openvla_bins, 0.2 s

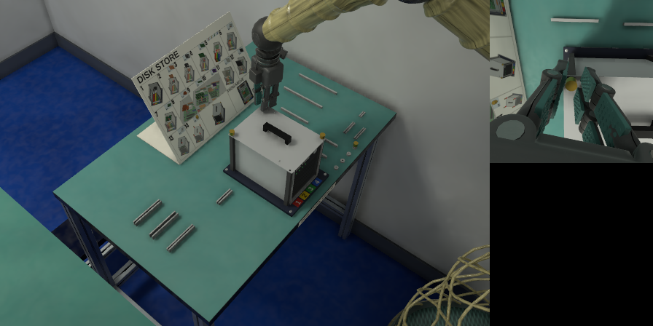R 59 -182 1449, -1 63 77, 57 64 -52, 20. Base. Camera 1187, 0 -64 -77

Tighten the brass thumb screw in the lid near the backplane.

128 127 128 129 77 67 45 128 128 128
